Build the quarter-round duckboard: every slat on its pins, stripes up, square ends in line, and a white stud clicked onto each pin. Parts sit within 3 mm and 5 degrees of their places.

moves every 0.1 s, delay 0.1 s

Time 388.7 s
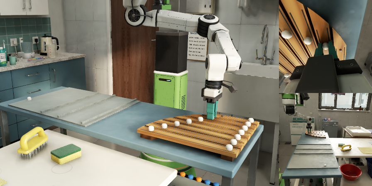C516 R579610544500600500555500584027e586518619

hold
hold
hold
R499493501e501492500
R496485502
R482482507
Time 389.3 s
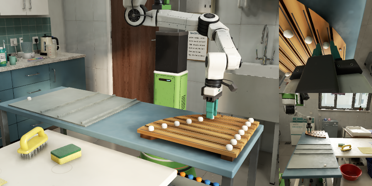C516 R578607544500600500555500584033e586516619

R466485514
R454490518e503487506
R449496521e501489501
R446499522e499493496
R446500522e498496493
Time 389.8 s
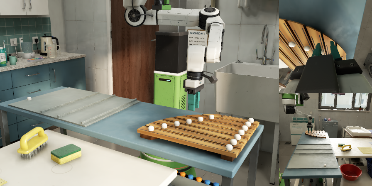C516 R557602552501600500555500584033e587510621

R446501522e496498488
R446500521e495501485
R446499521e492503480
R446499522e491505478
R447499522e488506474
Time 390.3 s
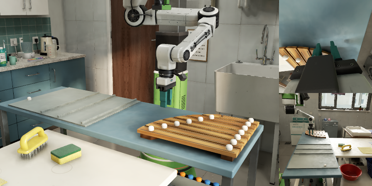C516 R529602563501600500555500584033e585509614

R447500522
R446500522
R446500522
R446500522
R446500521
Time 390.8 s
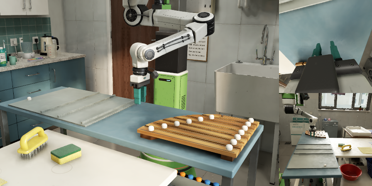C516 R500602575501600500555500584033e576515598

R446499521
R447500522
R447500522
R446500522e446522465
R446499522e441520468
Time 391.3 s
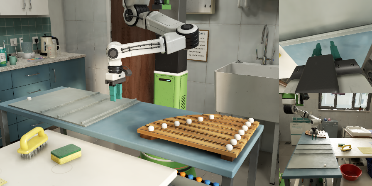C516 R471602586500600500555500584033e555527577

R446499521e438521474
R447500521e437520480
R447500522e435518485
R446500522e435515489
R446500522e436513494
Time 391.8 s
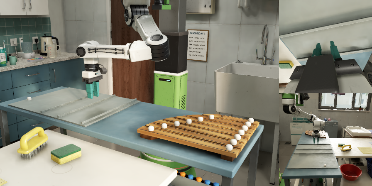C516 R442602597501600500555500584033e521538564

R447500522e437511499
R447500522e438508503
R446499522e439506507
R446499522e441503511
R447500521e444501514
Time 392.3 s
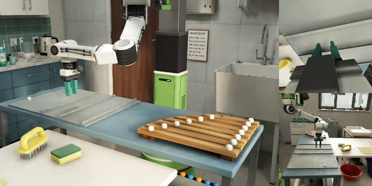C516 R414602608501600500555499584033e487543564

R447500521e446500517
R446500521e448499520
R446499521e449496523
R446499521e451494525
R446500521e453493528
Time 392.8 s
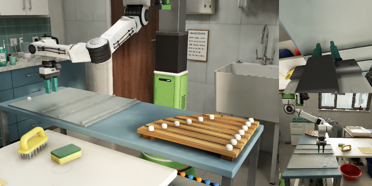C516 R385602619501600500555499584033e457543574

R446500521e455491531
R447500520
R451504518
R459508515
R473510509
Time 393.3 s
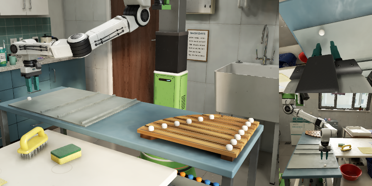C516 R358604630501600500555499584033e433539591

R486510503
R495507499
hold
hold
hold
hold
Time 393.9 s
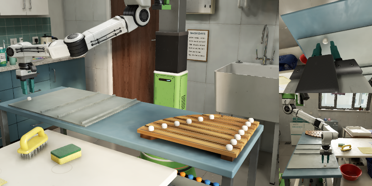C516 R353607632500600500555500584033e427539598

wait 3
R500504500
R500510501
R500515501
R500517500
R500515500
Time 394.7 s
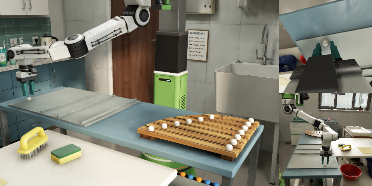C516 R353611632500600500555500584033e427541599

R500512500
hold
hold
R500500500
R500500500500500500467
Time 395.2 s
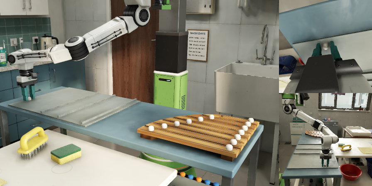C516 R352616632500600500555500584033e428543601

hold
hold
hold
hold
hold
hold
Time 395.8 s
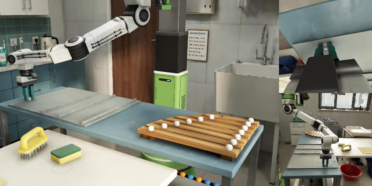C516 R352616632500600500555500584021e428543601

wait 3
R500492500
R501483500e499490494
R503469499e502484487
R509460497e505483482
R524465491e517490472
